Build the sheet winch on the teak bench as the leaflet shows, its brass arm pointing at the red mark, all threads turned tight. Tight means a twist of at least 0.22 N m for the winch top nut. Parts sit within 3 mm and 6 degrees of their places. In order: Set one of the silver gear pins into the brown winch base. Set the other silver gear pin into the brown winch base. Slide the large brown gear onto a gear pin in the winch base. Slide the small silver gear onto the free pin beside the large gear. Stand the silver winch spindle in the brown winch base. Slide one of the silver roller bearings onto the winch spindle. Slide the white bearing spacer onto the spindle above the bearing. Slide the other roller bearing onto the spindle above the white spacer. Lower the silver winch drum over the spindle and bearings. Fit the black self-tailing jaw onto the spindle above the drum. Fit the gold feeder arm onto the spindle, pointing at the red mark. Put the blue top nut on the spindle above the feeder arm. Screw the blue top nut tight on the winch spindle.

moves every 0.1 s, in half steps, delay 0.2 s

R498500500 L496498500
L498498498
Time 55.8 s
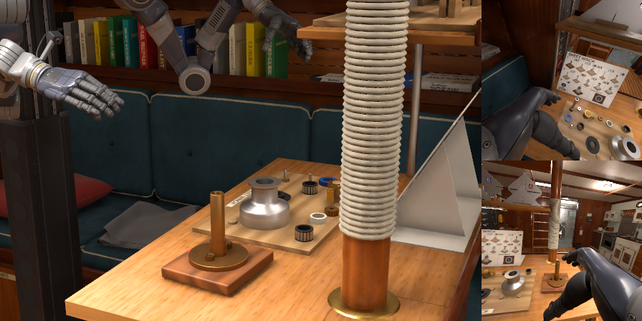C517 R431572583568572511554460426096t515488623i521606624m504606625r487607622l472604602e350582656 L530557684499574433403483484096t515512623i521394624m504394625r487393622l472396602e465581731

L502492494500500496500
L507484486500500492500e509490513
L508476475501500490500e514482525
R496498500 L512468467499500486500e518474529
L511464459499502482500e518470535
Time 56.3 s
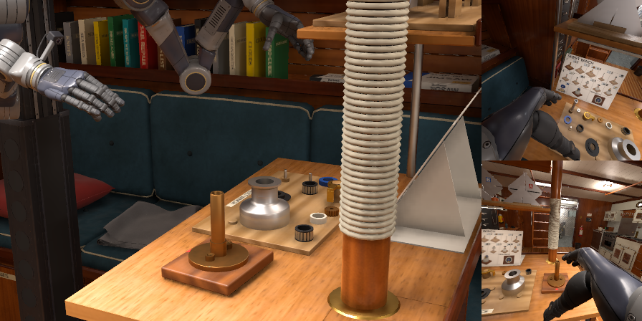C517 R432572583568572511554460426096t515488623i521606624m504606625r487607622l472604602e350583656 L532555682501574433402487484096t515512623i521394624m504394625r487393622l472396602e467578734

L509468451499504482500e521464541
L505474446499506484500e521456545
L500482442497506486500e517450549
L495494444497508488500e513446551
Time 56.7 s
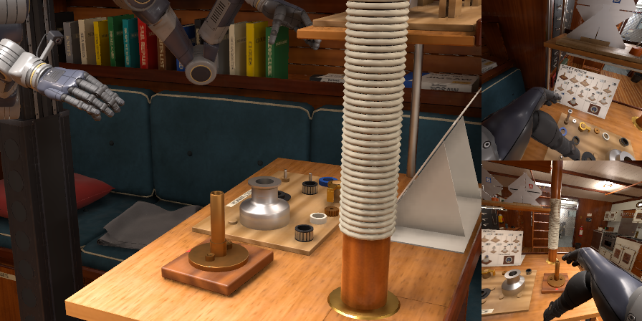C517 R431572583568572511554460426096t515488623i521606624m504606625r487607622l472604602e350582656 L535548672509573432401499486096t515512623i521394624m504394625r487393622l472396602e472570743

L487506449497508490500e511444551
L481518455498508494500e507442550
L480530465498508500500e503442546
L478536475498508504500e500446540
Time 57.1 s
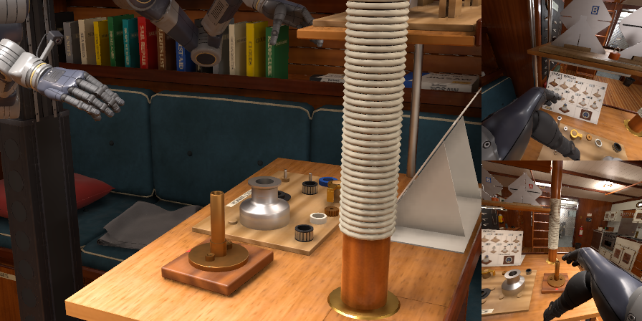C517 R431572583568572511554460426096t515488623i521606624m504606625r487607622l472604602e350582656 L534548660511571431401507492096t515512623i521394624m504394625r487393622l472396602e475557754

L479540485498506506500e498450536
L480538493498504506500e496454530
L482532497498502506500e495464522
L486522499498502506500e497474514
